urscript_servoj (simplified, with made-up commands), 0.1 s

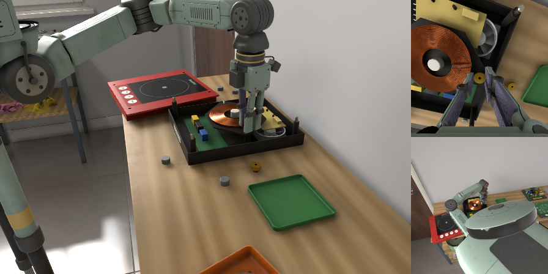R joints -6 104 86 98 76 92 -79, 593 -359 72, 0 0 -100, -23 -97 0, 22. Torso joints 611. Base. Camera 15 -794 441, 61 62 -50, 70 -72 -3
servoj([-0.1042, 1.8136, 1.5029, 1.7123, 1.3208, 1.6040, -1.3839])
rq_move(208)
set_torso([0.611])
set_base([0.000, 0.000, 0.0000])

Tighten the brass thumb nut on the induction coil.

servoj([-0.1031, 1.7767, 1.4737, 1.7131, 1.3504, 1.6348, -0.8475])
rq_move(228)
